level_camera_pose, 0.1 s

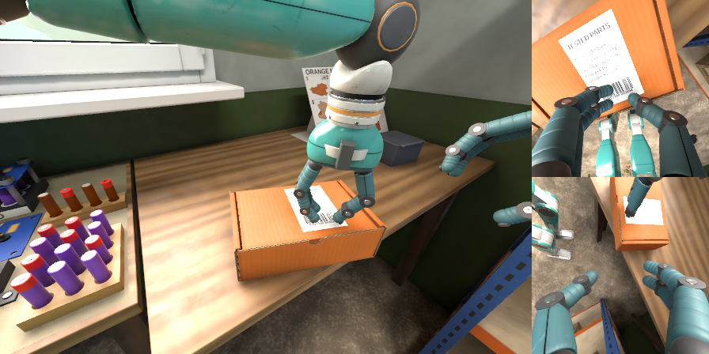R 274 145 216, -50 85 18, -13 -28 95, 63, tips 0 -41 145, 12 40 147, -12 40 147. L 97 214 249, -3 100 4, 96 4 -29, 20, tips 0 19 146, 12 -18 146, -12 -17 147. Base. Head 0 31. Camera 307, 0 51 86, 100 0 0
R568536304450585518487472595063t500500500i500500500m500500500 L524553312497600504596504471020t500500500i500500500m500500500 B500500500 E500500

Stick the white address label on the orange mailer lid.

R568536304450585518486472595064t500499500 L524556312497600504596504471019
